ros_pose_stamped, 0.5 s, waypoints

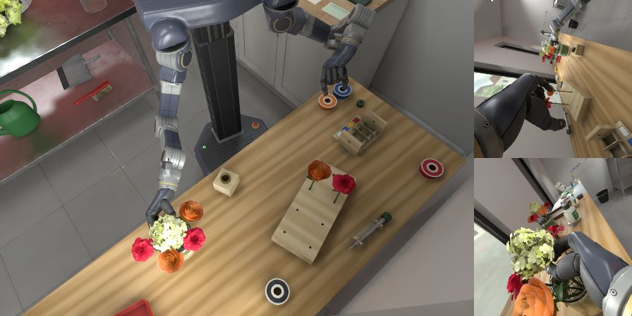R 630 -454 1032, 96 8 -28, 9 -100 2, 13, tips 15 33 125, 24 61 125, 6 60 125, -10 40 66, -21 39 60. L 438 232 1109, 63 -16 -76, -6 97 -25, 48, tips 15 -4 125, 15 -90 126, 6 -44 74, -10 -41 66, -21 -39 60. Base. Camera 954 -324 1938, -45 15 -88, 42 90 -6
right_pose: {position: {x: 0.6304, y: -0.4537, z: 1.0316}, orientation: {x: -0.797, y: -0.041, z: -0.602, w: 0.016}}
right_gripper: {position: 0.0128}
right_thumb: {thumb_x: 0.0153, thumb_y: 0.0326, thumb_z: 0.1245}
right_index: {index_x: 0.0240, index_y: 0.0612, index_z: 0.1252}
right_middle: {middle_x: 0.0062, middle_y: 0.0595, middle_z: 0.1253}
right_ring: {ring_x: -0.0097, ring_y: 0.0401, ring_z: 0.0660}
right_little: {little_x: -0.0214, little_y: 0.0391, little_z: 0.0596}
left_pose: {position: {x: 0.4380, y: 0.2318, z: 1.1088}, orientation: {x: -0.068, y: 0.935, z: -0.109, w: 0.330}}
left_gripper: {position: 0.0478}
left_thumb: {thumb_x: 0.0147, thumb_y: -0.0039, thumb_z: 0.1247}
left_index: {index_x: 0.0148, index_y: -0.0897, index_z: 0.1256}
left_middle: {middle_x: 0.0062, middle_y: -0.0437, middle_z: 0.0742}
left_ring: {ring_x: -0.0098, ring_y: -0.0405, ring_z: 0.0659}
left_little: {little_x: -0.0210, little_y: -0.0391, little_z: 0.0596}
base: {forward: 0.0000, left: 0.0000, turn_left: 0.000}

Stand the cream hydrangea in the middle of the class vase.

right_pose: {position: {x: 0.6304, y: -0.4538, z: 1.0317}, orientation: {x: -0.797, y: -0.041, z: -0.602, w: 0.016}}
right_gripper: {position: 0.0018}
right_thumb: {thumb_x: 0.0148, thumb_y: 0.0362, thumb_z: 0.1243}
right_index: {index_x: 0.0241, index_y: 0.0519, index_z: 0.1254}
right_middle: {middle_x: 0.0062, middle_y: 0.0543, middle_z: 0.1258}
right_ring: {ring_x: -0.0098, ring_y: 0.0402, ring_z: 0.0661}
right_little: {little_x: -0.0212, little_y: 0.0391, little_z: 0.0597}
left_pose: {position: {x: 0.4381, y: 0.2316, z: 1.1088}, orientation: {x: -0.069, y: 0.935, z: -0.110, w: 0.330}}
left_index: {index_x: 0.0148, index_y: -0.0901, index_z: 0.1256}
left_middle: {middle_x: 0.0062, middle_y: -0.0437, middle_z: 0.0741}
left_little: {little_x: -0.0215, little_y: -0.0394, little_z: 0.0593}
